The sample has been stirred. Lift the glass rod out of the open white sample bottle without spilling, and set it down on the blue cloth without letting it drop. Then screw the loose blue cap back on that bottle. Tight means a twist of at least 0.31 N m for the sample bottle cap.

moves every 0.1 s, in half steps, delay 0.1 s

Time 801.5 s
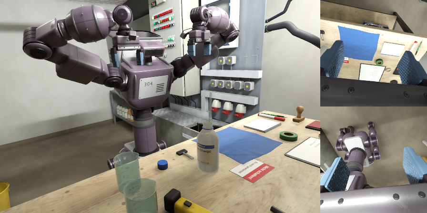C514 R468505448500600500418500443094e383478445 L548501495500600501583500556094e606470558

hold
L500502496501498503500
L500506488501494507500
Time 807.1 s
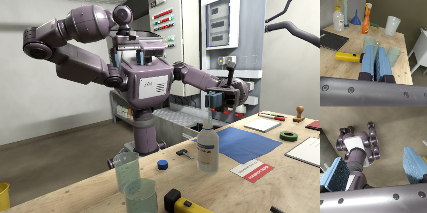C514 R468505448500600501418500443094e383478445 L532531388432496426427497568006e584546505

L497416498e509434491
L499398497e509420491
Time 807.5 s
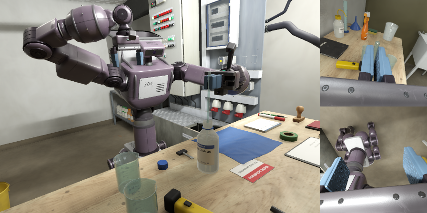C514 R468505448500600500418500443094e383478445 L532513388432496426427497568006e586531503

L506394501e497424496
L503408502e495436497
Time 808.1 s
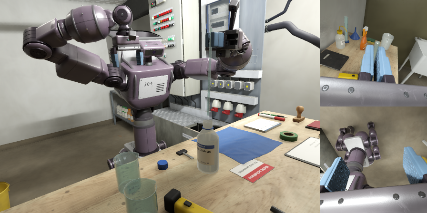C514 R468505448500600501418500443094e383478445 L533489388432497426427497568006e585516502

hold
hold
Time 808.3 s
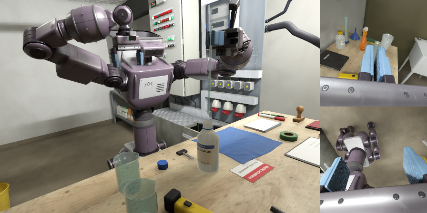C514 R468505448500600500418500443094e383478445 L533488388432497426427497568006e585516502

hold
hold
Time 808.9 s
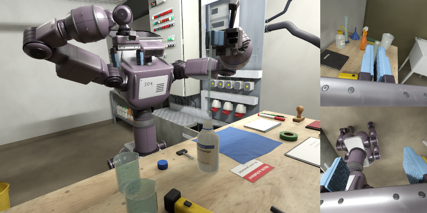C514 R468505448500600501418500443094e383478445 L534489389433500426426497567006e587513504

L542510535529494484500
L554522544533492482500
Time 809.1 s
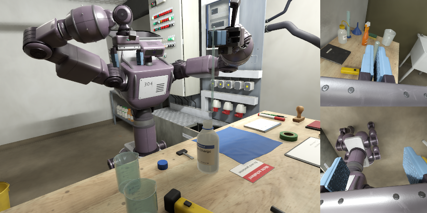C514 R468505448500600501418500443094e383478445 L538489392435509425424495565006e591506509

L557540546534492480500
L561562548534492480500e535454552
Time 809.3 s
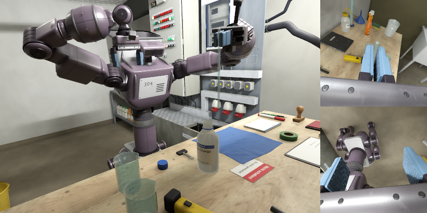C514 R468505448500600500418500443094e383478445 L542491395437519425422492563006e593502512

L559578547534492480500e531464547
L555588545534492480500e524474539
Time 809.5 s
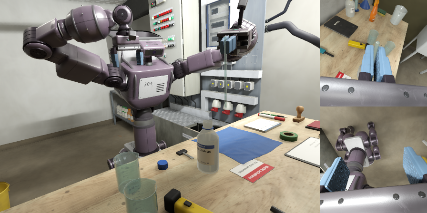C514 R468505448500600501418500443094e383478445 L550500402443537427419490558006e598496520

L550590542534492480500
L537592532534492480500
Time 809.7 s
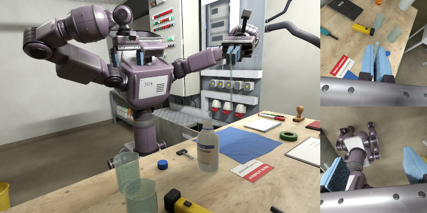C514 R468505448500600501418500443094e383478445 L556510406448550430417489554006e601494523

L523592520534492480500
L513592510534492480500
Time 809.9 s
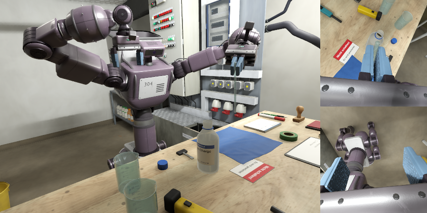C514 R468505448500600500418500443094e383478445 L559517409452559434415489552006e601493524

L506590506534492480500e472488473
L503588504532492479500e467490465
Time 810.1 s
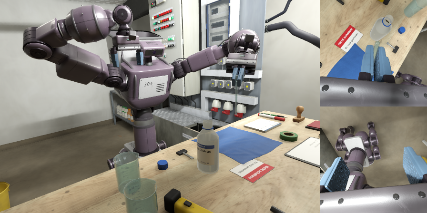C514 R468505448500600500418500443094e383478445 L561530410461572443412489547006e597492520

L503588504532492479500e465498464
L504592505534492480500e463508459
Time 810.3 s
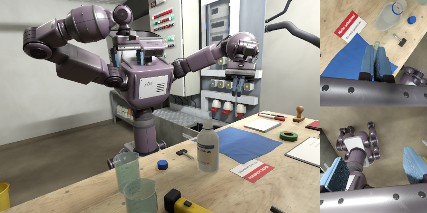C514 R468505448500600500418500443094e383478445 L561537411466579449411490544006e596491519

L504588505533492482500e460512457
L503588506533492482500e453512453
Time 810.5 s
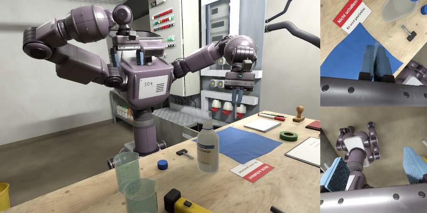C514 R468505448500600500418500443094e383478445 L562549411475589462408492539006e590493512

L502588505534492480500e441510449
L502588505532492479500e436516446
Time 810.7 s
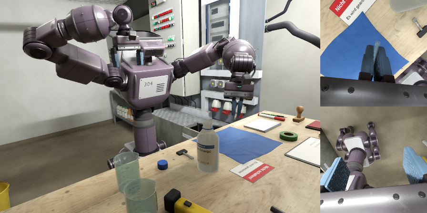C514 R468505448500600500418500443094e383478445 L562559412482594472407493536006e584494506

L504588505531492481500e435526448
L504580505528492483500e441538453
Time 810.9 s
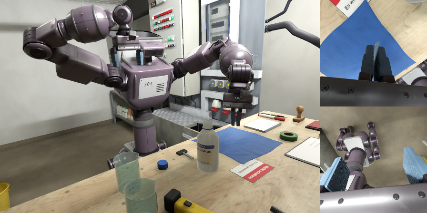C514 R468505448500600501418500443094e383478445 L562569413491598484405496532006e577497501

L502576505522494485500e452546462
L501564503514498492500e472542475
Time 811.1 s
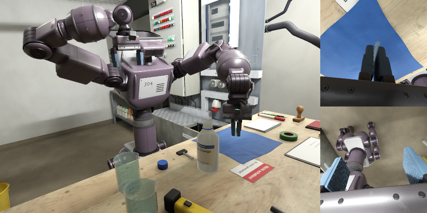C514 R468505448500600500418500443094e383478445 L563577413497600493404499529006e571502497

L502550501
L502534501
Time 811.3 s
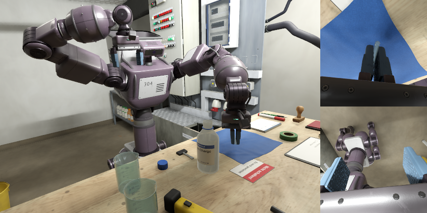C514 R468505448500600501418500443094e383478445 L563584414499600498404500529006e570506495

L500520500
L498512499
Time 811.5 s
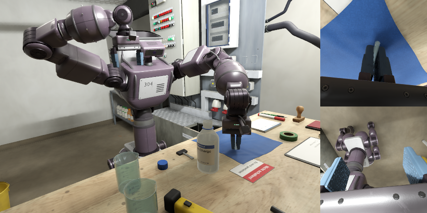C514 R468505448500600500418500443094e383478445 L563587414499600498404500529006e570507495

L498510499500500500512
L500506500
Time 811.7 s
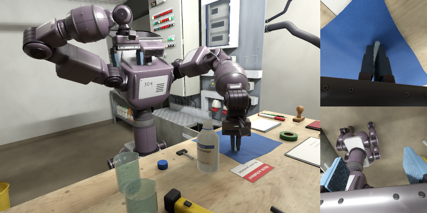C514 R468505448500600500418500443094e383478445 L563588414499600498404500529006e570508495

hold
hold
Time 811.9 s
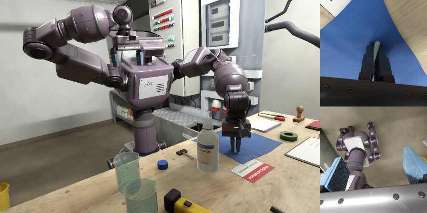C514 R468505448500600501418500443094e383478445 L563588414499600498404500529006e570508495

hold
L500502500
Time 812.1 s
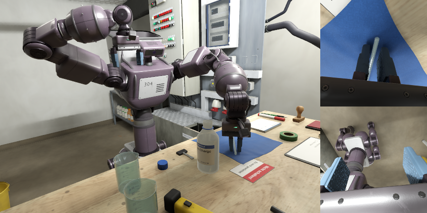C514 R468505448500600500418500443094e383478445 L563588414499600498404500529018e570508495

hold
hold
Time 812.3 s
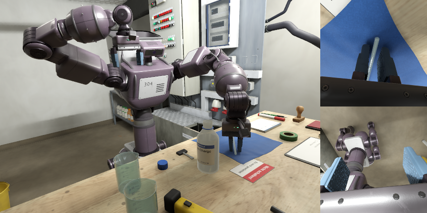C514 R468505448500600500418500443094e383478445 L563588414499600498404500529018e570508495

hold
R505500491 L500492500
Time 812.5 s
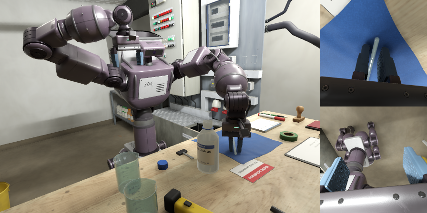C514 R468505448500600500418500443094e383478445 L563588414499600498404500529018e570508495

R510500478 L500480500
R521504459 L499462497495500502500
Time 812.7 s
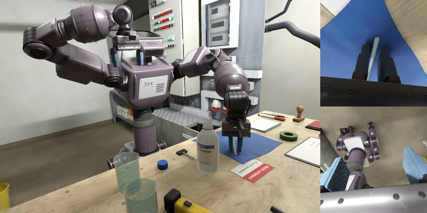C514 R468505447500600500418500443094e383478445 L563588414499600498404500529018e570508495

R529510440 L499450497487504507540
R536526428 L498446495480506512540
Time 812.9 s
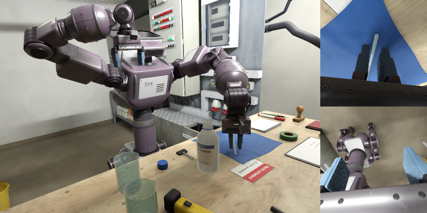C514 R471505441500600501418500443094e387478443 L563583413498600495404500529018e573503497

R538546423497502501470e535500478 L497456494472508517540e542462535
R536568424e535504478 L490474490469510519540
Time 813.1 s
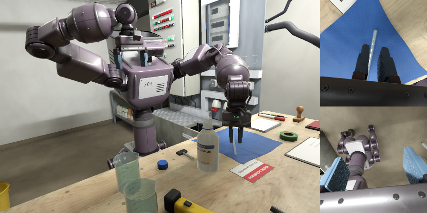C514 R475508434500600501418500443094e390478440 L562577413493599486405497532029e577499500

R534578427 L486486488467512518540
R535584428 L480498487467512518540
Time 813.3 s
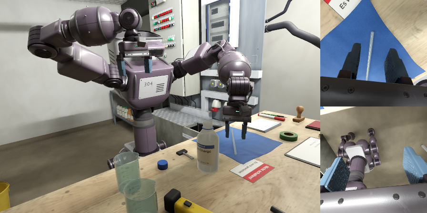C514 R478514427500600500417500444094e392478439 L562575412487597478406496535051e579498502

R535584428 L477500483467510518529
R535584430 L476502482469510519500
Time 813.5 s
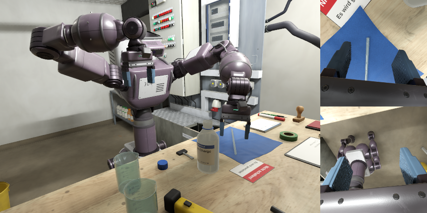C514 R483525418500600500417500444068e399482434 L559574410478591464409494541087e586500506

R532584431e547518473 L473498483467512518500
R535586430 L475498484466512520500
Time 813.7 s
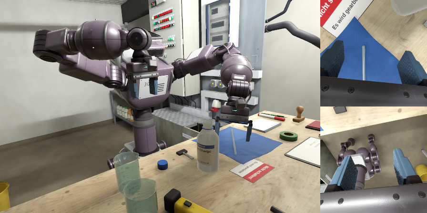C514 R487534410500600500417500444064e404484431 L556574408470584455411492545094e590504508

R534586432 L477500485468512521500
R529590440 L478498483469510519500
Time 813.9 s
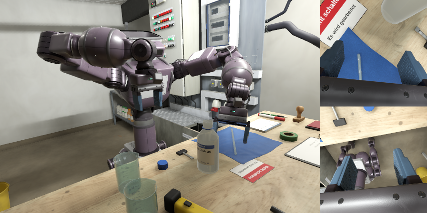C514 R489541405500600500417500444064e407485430 L554574407464577448413492549094e592507509

R522592453 L472498484467510518500
R514592471e533534482 L474498485467510518500
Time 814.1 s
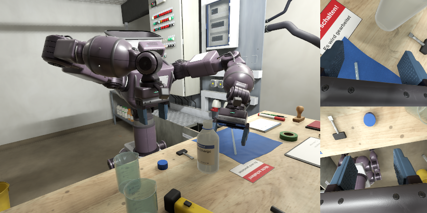C514 R493553397500600500417500444064e414491425 L551574404455566439416492554094e596517512

R507592488e524532486 L476500486467510518500
R502584497e516530488 L476498486466512520500
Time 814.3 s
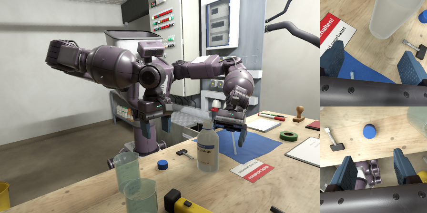C514 R495563394500600500417500444064e416495424 L548573403449555434419494558094e597527514

R499572502500498500500 L473500487466512520500
R500546500 L477502487469510519500
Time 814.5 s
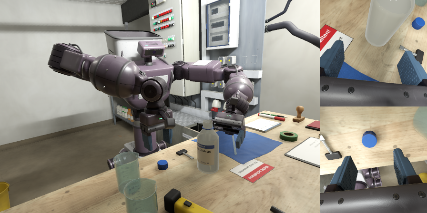C514 R495571394500600500417500444064e418498423 L545573402442542430422495562094e597540515

R500522500 L479496488470510517500
R499506502 L482494495475508516500
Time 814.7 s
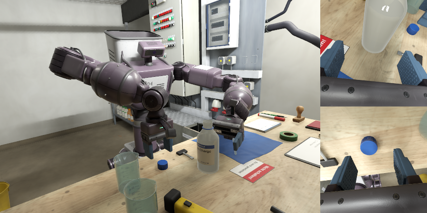C514 R495575394500600500417500444064e418499422 L544573400439533428423497564094e597546516

L490500497482506511500
hold
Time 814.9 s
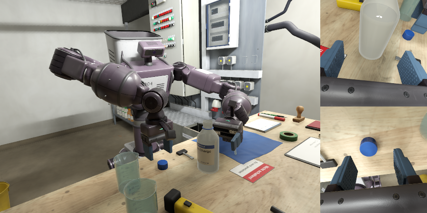C514 R495576394500600500417500444064e418499422 L542572400435522427426499567094e593555517

hold
L497498501499500502500
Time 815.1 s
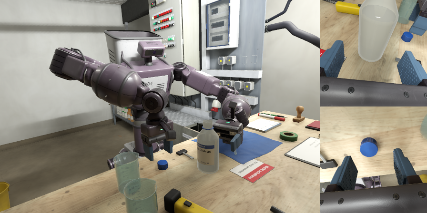C514 R495576394500600500417500444064e418499422 L542572399433518428426500568094e592559517

hold
hold
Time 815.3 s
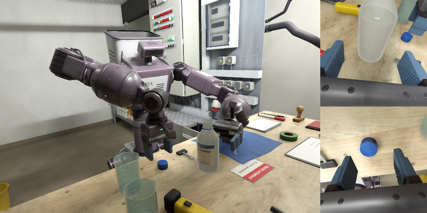C514 R495576394500600500417500444064e418499422 L541572399433517428426500568094e591560517

hold
hold
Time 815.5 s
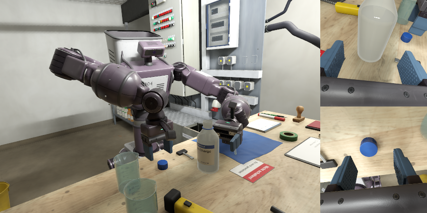C514 R495576394500600500417500444064e418499422 L541572399433517428426500568094e591560517

R503498499 L492504493
R507502499500500500490 L484508484
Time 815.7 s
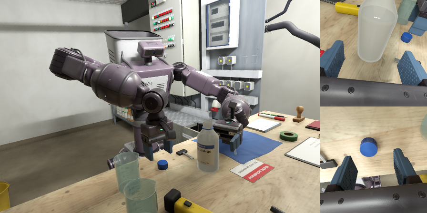C514 R495576394500600500417500444064e418499422 L541572399433517427426500568094e591560517

R512512500 L473510471
R512522500 L464508462
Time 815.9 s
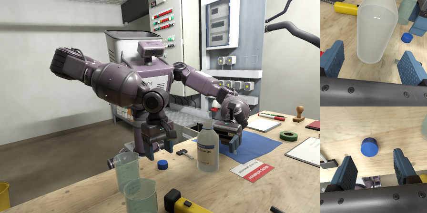C514 R496577394500600500417500444064e420500422 L539573397433517428426500568094e588560514

R507536499 L458506456
R504548500 L458502456
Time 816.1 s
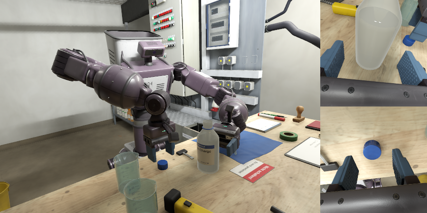C514 R497578394500600500417500444054e420500422 L536574394433517428427500568094e585561512

R502544501 L468500466
R500528500 L481498480
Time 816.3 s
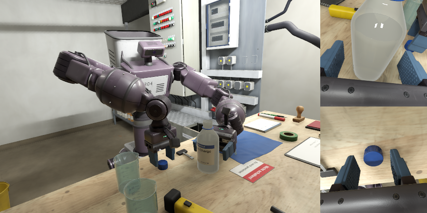C514 R497585394500600500417500444054e422504421 L530574388433517428427500568094e577560506

R499512502 L493498492
hold
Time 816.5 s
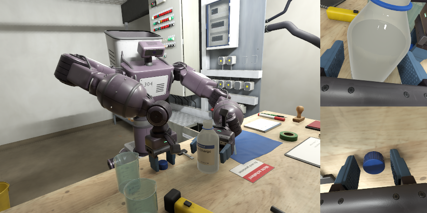C514 R497587394500600500417500444054e422505420 L529574386433517428426500568094e575560505

R500502500 L500502500
R500502500500500500472 L500502500500500500464
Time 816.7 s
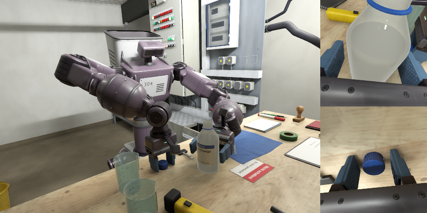C514 R497587394500600500417500444054e422505420 L529574386433517428426500568094e575560505

R500500500
hold
